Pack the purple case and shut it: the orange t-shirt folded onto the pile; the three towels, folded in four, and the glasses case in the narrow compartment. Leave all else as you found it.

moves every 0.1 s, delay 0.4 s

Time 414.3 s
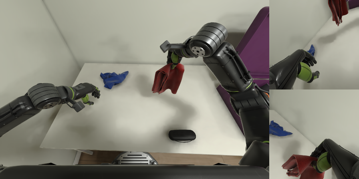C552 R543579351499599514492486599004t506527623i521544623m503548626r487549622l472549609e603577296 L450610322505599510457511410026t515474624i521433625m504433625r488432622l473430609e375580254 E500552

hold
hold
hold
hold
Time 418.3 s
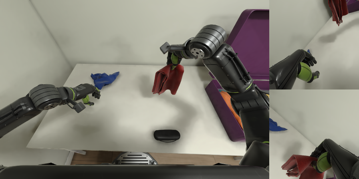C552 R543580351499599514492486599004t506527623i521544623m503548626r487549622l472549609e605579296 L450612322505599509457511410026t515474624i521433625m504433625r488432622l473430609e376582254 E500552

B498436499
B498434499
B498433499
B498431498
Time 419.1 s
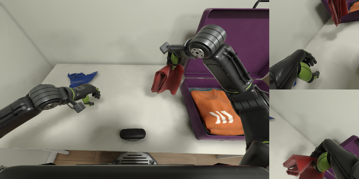C552 R543580351499599514492486599003t506527623i521544623m503548626r487549622l472549609e600579296 L450612322505599509457511410026t515474624i521433625m504433625r488432622l473430609e371582254 E500552

B498430499
B498432499
B498434498
B498436498
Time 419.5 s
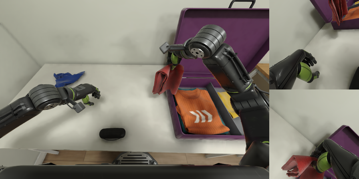C552 R543580351499599514492486599003t506527623i521544623m503548626r487549622l472549609e600579296 L450612322505599509457511410026t515474624i521433625m504433625r488432622l473430609e371581254 E500552

B498438499
B498441499
B498444499
B498448499
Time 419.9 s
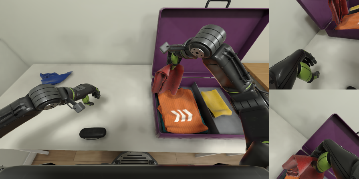C552 R543580351499599514492486599003t506527623i521544623m503548626r487549622l472549609e600579296 L450612322505599509457510410026t515474624i521433625m504433625r488432622l473430609e371581253 E500552

B498452499
B499456499
B499461499
B499465500
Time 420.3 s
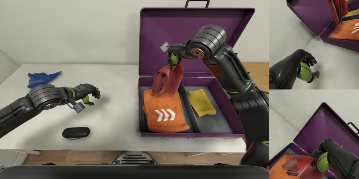C552 R543580351499599514492486599003t506527623i521544623m503548626r487549622l472549609e600579296 L450611322504599510457510410026t515474624i521433625m504433625r488432622l473430609e372581254 E500552

B499470500
B499475500
B499481499
B500486499
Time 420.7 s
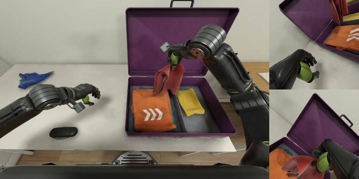C552 R543580351499599514492486599003t506527623i521544623m503548626r487549622l472549609e601579296 L450611322504599509457510410026t515474624i521433625m504433625r488432622l473430609e372581254 E500552

B500492500
hold
hold
hold
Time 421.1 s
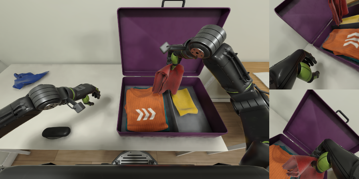C552 R543580351499599514492486599003t506527623i521544623m503548626r487549622l472549609e602579296 L450611322504599510457510410026t515474624i521433625m504433625r488432622l473430609e373581253 E500552

hold
hold
hold
hold
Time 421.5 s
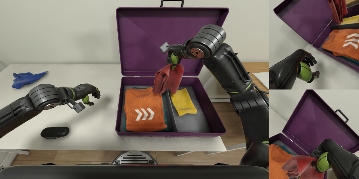C552 R543580351499599514492486599003t506527623i521544623m503548626r487549622l472549609e603579296 L450612322505599509457510410026t515474624i521433625m504433625r488432622l473430609e375581253 E500552

hold
hold
hold
hold
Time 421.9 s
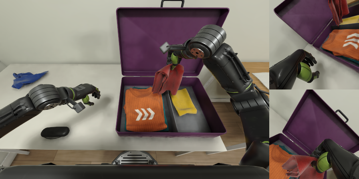C552 R543580351499599514492486599003t506527623i521544623m503548626r487549622l472549609e604579296 L450612322505599509457511410026t515474624i521433625m504433625r488432622l473430609e375581254 E500552

hold
hold
hold
hold
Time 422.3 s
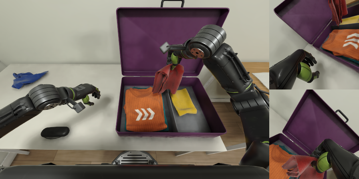C552 R543580351499599514492486599003t506527623i521544623m503548626r487549622l472549609e604579296 L450612322505599509457511410026t515474624i521433625m504433625r488432622l473430609e375581254 E500552

hold
hold
hold
hold
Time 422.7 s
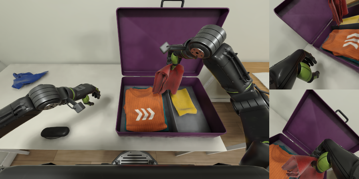C552 R543580351499599514492486599003t506527623i521544623m503548626r487549622l472549609e604579296 L450612322505599509457511410026t515474624i521433625m504433625r488432622l473430609e375581254 E500552

hold
hold
hold
hold
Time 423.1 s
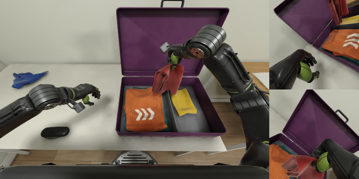C552 R543580351499599514492486599003t506527623i521544623m503548626r487549622l472549609e604579296 L450612322505599509457511410026t515474624i521433625m504433625r488432622l473430609e375581254 E500552

hold
R506499501
R512499504500501500500
R519499507
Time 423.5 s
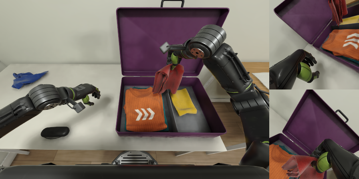C552 R543580351499599514492486599003t506527623i521544623m503548626r487549622l472549609e604579296 L450612322505599509457511410026t515474624i521433625m504433625r488432622l473430609e375581254 E500552

R523499509500501500500
R526499511500502500500
R527499512500502500500
R527499512500502500500
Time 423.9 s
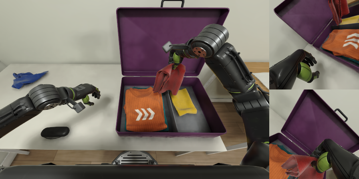C552 R546580353499599514493486599003t506527623i521544623m503548626r487549622l472549609e605579295 L450612322505599509457511410026t515474624i521433625m504433625r488432622l473430609e375581254 E500552

R527500513500502500500
R526500514501502500500
R526500514501502500500
R525501514500502500500
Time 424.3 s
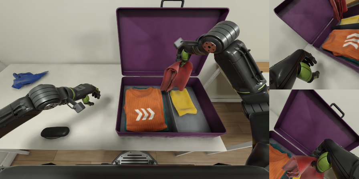C552 R557581358500599514495486599003t506527623i521544623m503548626r487549622l472549609e610578291 L450612322505599509457511410026t515474624i521433625m504433625r488432622l473430609e375581253 E500552

R525502514
R525504516500501500500
R525506517
R524509517501501500500
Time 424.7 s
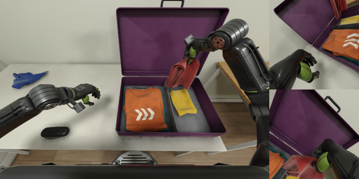C552 R568581365500599514497486599003t506527623i521544623m503548626r487549623l472549609e613577287 L450612322505599509457511410026t515474624i521433625m504433625r488432622l473430609e375581253 E500552

R523511517
R521513516500501500500
R518514515
R514517514
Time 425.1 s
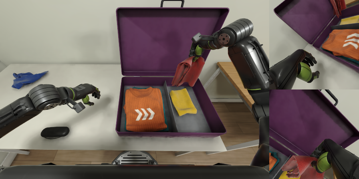C552 R579584372500599513498487599003t506527623i521544623m503548626r487549623l472549609e615577286 L450612322505599510457511410026t515474624i521433625m504433625r488432622l473430609e375581253 E500552

R510520513
R508524512
R506526510
R503525506
